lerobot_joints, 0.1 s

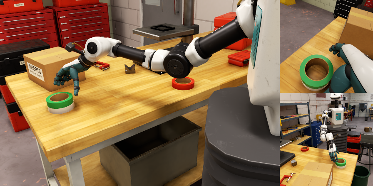R joints 46 18 52 -156 55 -159, 711 -256 79, 23 38 -90, 89 -46 3, 96, tips 15 -24 116, 21 118 117, 4 119 118, -13 119 115, -28 114 95. Torso joints 420. Camera 138 542 490, 28 -86 -43, -96 -29 -4
{"j1.pos": 46.4, "j2.pos": 18.2, "j3.pos": 52.0, "j4.pos": -155.8, "j5.pos": 54.7, "j6.pos": -158.5, "grip.pos": 100, "thumb_x.pos": 15.0, "thumb_y.pos": -24.4, "thumb_z.pos": 115.9, "index_x.pos": 21.0, "index_y.pos": 117.9, "index_z.pos": 116.6, "middle_x.pos": 3.8, "middle_y.pos": 118.6, "middle_z.pos": 117.9, "ring_x.pos": -13.0, "ring_y.pos": 119.0, "ring_z.pos": 114.8, "little_x.pos": -28.2, "little_y.pos": 114.2, "little_z.pos": 95.0, "t1.pos": 419.7}

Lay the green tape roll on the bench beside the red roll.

{"j1.pos": 51.8, "j2.pos": 15.3, "j3.pos": 42.6, "j4.pos": -158.2, "j5.pos": 50.2, "j6.pos": -160.0, "grip.pos": 100, "thumb_x.pos": 14.2, "thumb_y.pos": -24.6, "thumb_z.pos": 115.6, "index_x.pos": 21.0, "index_y.pos": 118.1, "index_z.pos": 116.4, "middle_x.pos": 3.8, "middle_y.pos": 118.2, "middle_z.pos": 117.9, "ring_x.pos": -13.0, "ring_y.pos": 119.1, "ring_z.pos": 114.7, "little_x.pos": -28.5, "little_y.pos": 115.3, "little_z.pos": 93.9, "t1.pos": 419.7}
